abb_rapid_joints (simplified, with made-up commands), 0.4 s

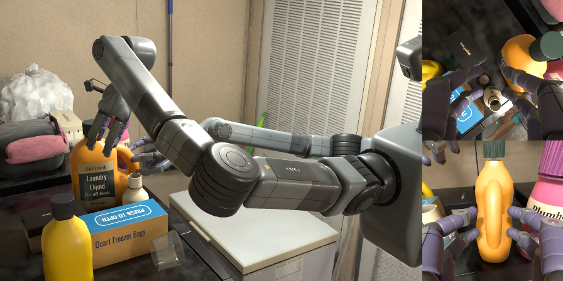R joints 70 -17 -69 63 79 -30 71, 637 522 1442, 14 96 -26, 99 -15 0, 52, tips 22 -35 176, 22 36 176, -22 36 176, -22 -35 176. L joints 21 104 1 84 -91 94 -45, 540 647 1554, 29 25 -92, 79 -61 8, 35, tips 22 27 176, 22 -27 176, -22 -27 176, -22 27 176. Torso joints 939. Camera -562 994 2014, 79 -49 -37, -51 -86 3
T_ROB_R: MoveAbsJ [70.3,-16.8,-68.8,62.6,78.6,-30.0,71.4], v10, fine, tool0;
T_ROB_R: g_MoveTo 51.7;
T_ROB_R: Set_thumb [22.4,-35.2,176.2];
T_ROB_R: Set_index [22.1,35.7,175.9];
T_ROB_R: Set_middle [-22.1,36.0,175.9];
T_ROB_R: Set_ring [-22.1,-35.4,175.9];
T_ROB_L: MoveAbsJ [21.0,104.1,0.9,84.4,-90.9,94.2,-45.4], v10, fine, tool0;
T_ROB_L: g_MoveTo 34.5;
T_ROB_L: Set_thumb [22.5,26.9,176.3];
T_ROB_L: Set_index [22.1,-26.8,175.9];
T_ROB_L: Set_middle [-22.1,-26.8,175.8];
T_ROB_L: Set_ring [-22.1,26.5,176.0];
Set_torso [939.2];

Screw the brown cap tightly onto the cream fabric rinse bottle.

T_ROB_R: MoveAbsJ [69.4,-7.6,-69.6,75.1,75.4,-31.2,78.1], v150, fine, tool0;
T_ROB_R: g_MoveTo 51.9;
T_ROB_R: Set_thumb [22.4,-35.5,176.3];
T_ROB_R: Set_index [22.1,35.4,175.9];
T_ROB_R: Set_middle [-22.1,35.6,175.8];
T_ROB_R: Set_ring [-22.1,-35.9,175.8];
T_ROB_L: MoveAbsJ [20.1,103.8,-6.7,82.0,-85.3,95.4,-21.4], v200, fine, tool0;
T_ROB_L: g_MoveTo 35.0;
T_ROB_L: Set_thumb [22.5,27.2,176.4];
T_ROB_L: Set_index [22.1,-27.3,176.3];
T_ROB_L: Set_middle [-22.1,-26.6,176.2];
T_ROB_L: Set_ring [-22.1,26.9,176.1];
